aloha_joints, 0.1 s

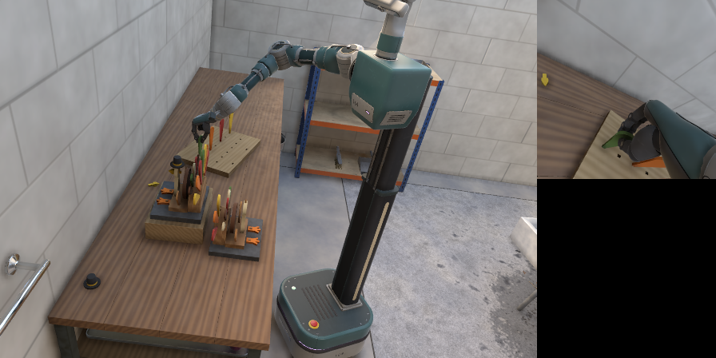R joints 63 66 -93 92 31 -59 96, 549 -414 124, 3 -3 -100, 73 -68 4, 1, tips 15 37 124, 23 53 125, 6 54 125, -10 40 60, -21 39 55. Torso joints 860. Base. Camera 947 1086 960, -37 -75 -54, -92 37 13
[1.095, 1.147, -1.624, 1.603, 0.549, -1.023, 1.671, 0.01, 0.015, 0.037, 0.124, 0.023, 0.053, 0.125, 0.006, 0.054, 0.125, -0.010, 0.040, 0.060, -0.021, 0.039, 0.055, 0.860, 0.000, 0.000, 0.000]

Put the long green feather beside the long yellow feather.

[1.095, 1.147, -1.624, 1.603, 0.550, -1.024, 1.670, 0.00, 0.018, 0.056, 0.117, 0.022, 0.043, 0.122, 0.006, 0.046, 0.121, -0.010, 0.041, 0.057, -0.021, 0.041, 0.052, 0.860, 0.000, 0.000, 0.000]
